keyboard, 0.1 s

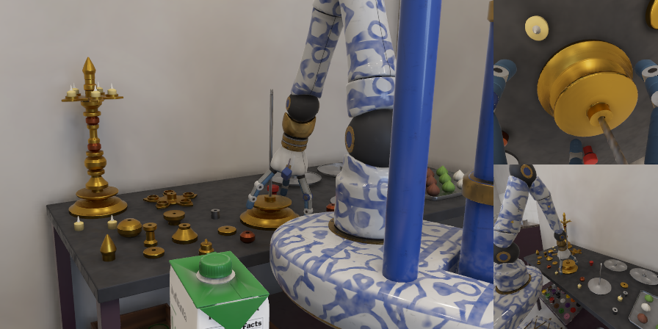R 83 394 1210, -17 98 14, -75 -22 62, 142, tips 0 -80 146, 69 40 147, -69 40 147. Base. Camera 443, 0 24 97, 100 0 0

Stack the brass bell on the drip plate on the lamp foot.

> d1 r3 s1
